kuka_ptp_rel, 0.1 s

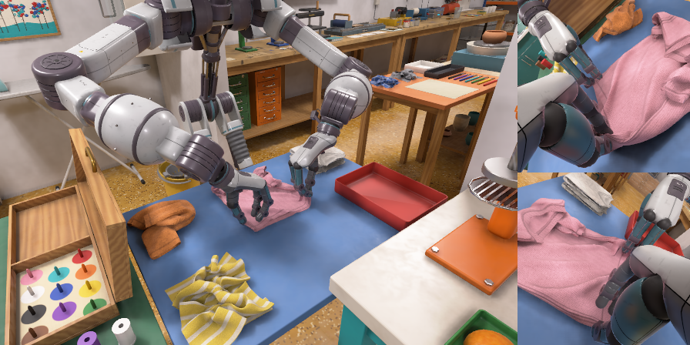R joints 92 56 -88 86 116 -57 -74, 704 -284 40, 3 1 -100, 2 100 1, 20, tips 21 38 153, 30 78 155, 5 78 155. L joints 78 24 -67 89 74 -61 -37, 719 -91 54, 13 0 -99, -3 100 0, 0, tips 22 -55 151, 30 -72 156, 6 -63 153. Torso joints 484. Base. Camera 1302 -621 585, -73 46 -51, 55 83 -5

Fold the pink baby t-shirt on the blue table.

R: PTP_REL {A1 -0.12, A2 -0.52, A3 0.06, A4 -0.68, A5 0.23, A6 -0.48, A7 -0.26}
R: GRIP(21.9)
R: SET_middle({middle_x 1.0, middle_y 0.4, middle_z 0.0})
L: PTP_REL {A1 0.01, A2 -0.27, A3 -0.07, A4 -0.21, A5 -0.13, A6 0.04, A7 0.07}
